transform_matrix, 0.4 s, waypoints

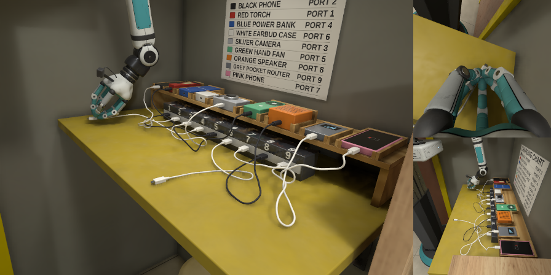R 353 247 36, -61 21 -77, 54 82 -20, 8, tips 0 -12 146, 9 -3 146, 6 10 147, -6 10 146, -11 -5 146. Base. Camera 27 -681 300, 62 71 -34, 77 -64 5
matrix: -0.587 0.536 -0.606 0.353 0.533 0.820 0.209 0.247 0.609 -0.201 -0.767 0.036; gripper: 0.008; thumb: 0.000 -0.012 0.146; index: 0.009 -0.003 0.146; middle: 0.006 0.010 0.147; ring: -0.006 0.010 0.146; little: -0.011 -0.005 0.146
base: 0.000 0.000 0.000

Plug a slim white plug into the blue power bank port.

matrix: -0.586 0.535 -0.608 0.353 0.533 0.820 0.208 0.247 0.610 -0.202 -0.766 0.038; gripper: 0.000; thumb: 0.000 -0.008 0.146; index: 0.006 -0.002 0.144; middle: 0.004 0.006 0.145; ring: -0.005 0.007 0.144; little: -0.007 -0.002 0.144
